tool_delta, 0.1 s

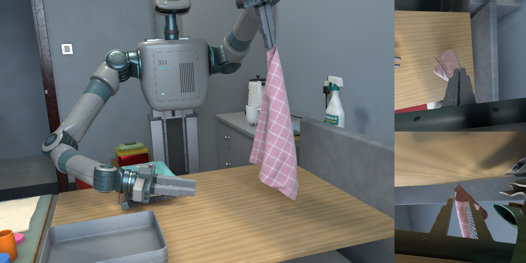R -40 412 1031, 99 16 -2, 6 -24 97, 32. L 208 3 1078, 23 95 21, 90 -29 31, 2. Base. Camera 478, -1 23 97, 100 5 0

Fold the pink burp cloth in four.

R501500500500499500500 L500500500500500500502
